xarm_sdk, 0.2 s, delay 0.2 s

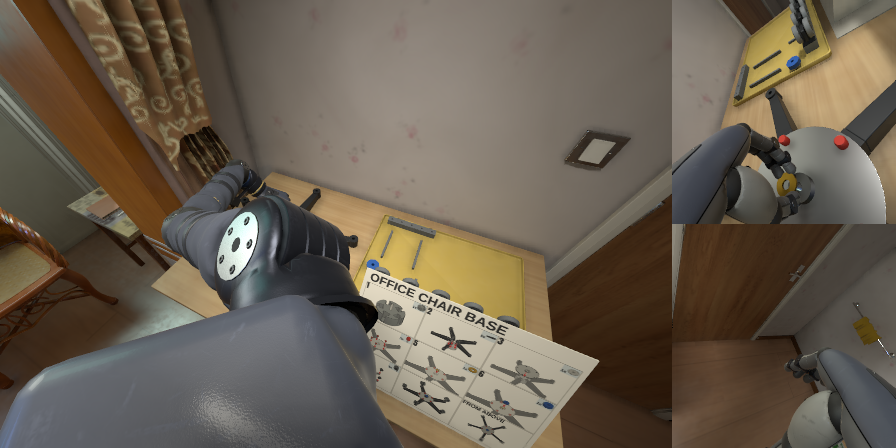R 462 -312 498, 0 0 -100, 100 0 0, 96, tips 15 -12 123, 21 106 124, 4 106 125, -13 107 122, -28 104 102. L 80 696 90, 0 0 -100, -92 40 0, 19, tips 15 -30 124, 24 -62 125, 6 -66 125, -10 -43 56, -22 -42 51. Base. Head 72 48. Camera 75 75 735, 21 63 -74, 95 -32 0
right.set_servo_cartesian([462.4, -311.7, 497.7, 180.0, 0.0, 90.0])
right.set_gripper_position(850)
right.move_thumb(14.9, -12.0, 123.1)
right.move_index(21.1, 105.6, 124.2)
right.move_middle(3.9, 106.3, 125.3)
right.move_ring(-12.5, 106.7, 121.6)
right.move_little(-28.2, 104.4, 102.2)
left.set_servo_cartesian([80.4, 696.4, 89.9, 179.9, 0.2, -113.5])
left.set_gripper_position(166)
left.move_thumb(14.8, -30.3, 123.8)
left.move_index(23.7, -62.4, 125.1)
left.move_middle(6.3, -65.8, 125.1)
left.move_ring(-10.1, -43.3, 55.8)
left.move_little(-22.0, -41.9, 51.2)
base.move(0.0, 0.0, 0.0)
head.move(71.6, 48.0)

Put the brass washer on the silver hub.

right.set_servo_cartesian([462.4, -311.9, 497.7, 180.0, 0.0, 90.0])
left.set_servo_cartesian([78.4, 693.2, 86.5, 180.4, -0.3, -113.5])
left.set_gripper_position(34)
left.move_thumb(14.9, -36.0, 122.6)
left.move_index(23.4, -60.2, 124.5)
left.move_middle(5.9, -62.1, 123.7)
left.move_ring(-10.3, -43.6, 55.5)
left.move_little(-21.4, -41.4, 51.4)
base.move(0.0, 0.1, 0.0)
